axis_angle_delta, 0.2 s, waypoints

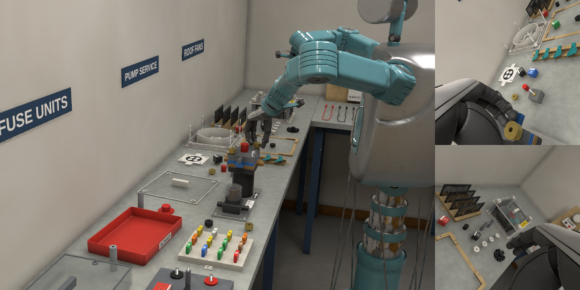R 427 -361 270, 0 0 -100, 26 -97 0, 96, tips 15 -12 123, 24 105 124, 6 106 125. L 449 162 180, 0 1 -100, -83 56 1, 30, tips 15 -24 124, 24 -69 126, 7 -69 126. Base. Camera 166 1733 699, 25 -92 -32, -96 -27 4

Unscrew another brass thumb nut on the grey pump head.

right position: 0.0 0.0 0.0; index: 0.0 0.0 0.0; middle: 0.0 0.0 0.0
left position: 0.0 0.0 0.0; rotation: -0.02 0.03 -1.00 14.5; gripper: 3.0; thumb: 0.0 0.0 0.0; index: 0.0 -0.1 -0.1; middle: 0.0 0.0 0.0
base: 0.0 0.0 0.0
